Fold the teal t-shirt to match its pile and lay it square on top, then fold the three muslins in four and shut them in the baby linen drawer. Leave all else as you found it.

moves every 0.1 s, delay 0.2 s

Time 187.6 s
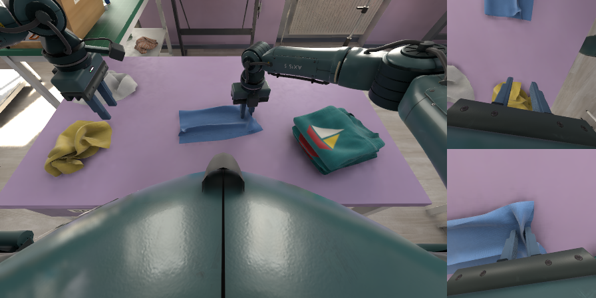C557 R515621361498600500599502515016e569545312 L424584333500600500501500400036e373531277 E500557

R495505499499500500495
hold
hold
hold
hold
R500504499
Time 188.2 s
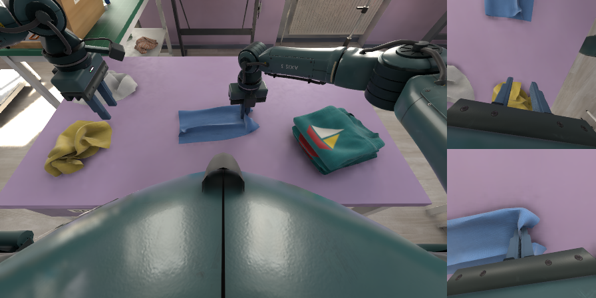C557 R513621361498600500599502515002e568545312 L424584333500600500501500400036e372531277 E500557

R499500499500500501500
R499494499500500502500
R499487500500500502500
R499481500500500502490
R498480500500500503500
R498480500500500503500
R499480500500500503500
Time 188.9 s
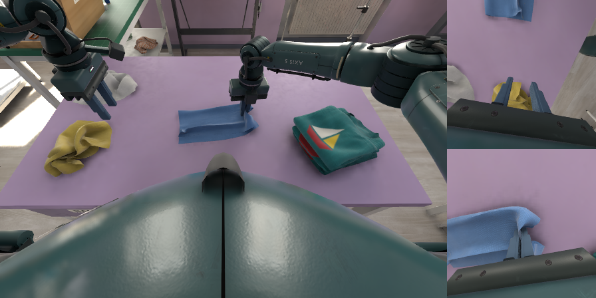C557 R513617360495600500599505515002e570543312 L424584332500600500501500400036e372531277 E500557

R498481499499500503500
R498483500
R499487500500500502500
R499493500
R500498500
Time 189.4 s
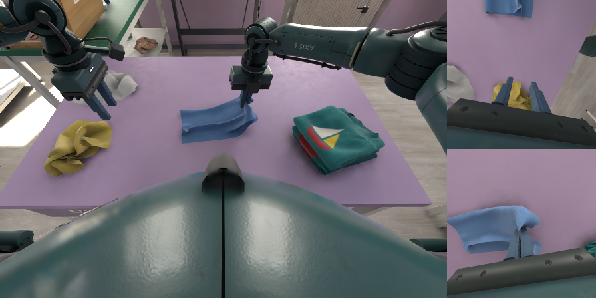C557 R512608360490600500598510515002e573539312 L424584333500600500501500400036e372531277 E500557

hold
hold
hold
R499493500
R498486500
R497480499500501501500
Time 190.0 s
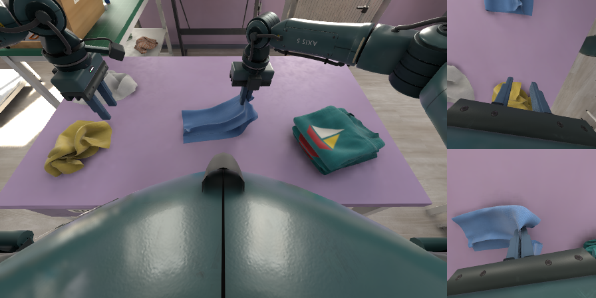C557 R512605360489599500598511515002e574538312 L424584332500600500501500400036e372531277 E500557

R498478498
R499476498500501501500
R498475498499501501500
R499474496499502501500
R500473496
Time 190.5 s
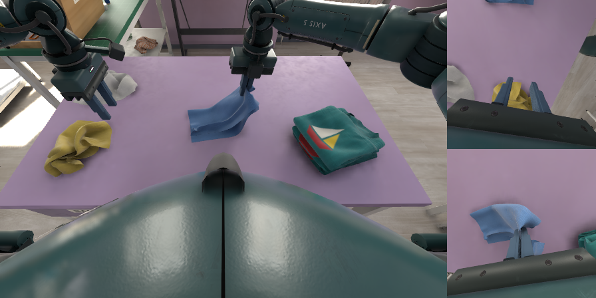C557 R511594360488599500598512513002e575534311 L424584332500600500501500400036e372531277 E500557

R502473494500502501500
R504472493
R506473492499502501500
R507473491
R509475490499501501500
